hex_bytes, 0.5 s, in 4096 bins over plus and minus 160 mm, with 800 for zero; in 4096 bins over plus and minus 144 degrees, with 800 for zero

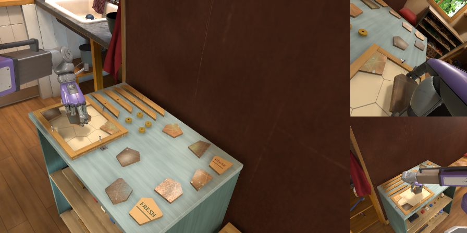R -307 637 839, -3 100 4, 57 5 -82, 80, tips 17 -3 122, 24 90 123, 6 95 123, -8 29 71, -17 31 63. Base. Camera 719, 6 58 81, 100 -10 0

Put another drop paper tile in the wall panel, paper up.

8422718668198007FC4B97EF7F77FF800800800800800800800800800800800800800800800
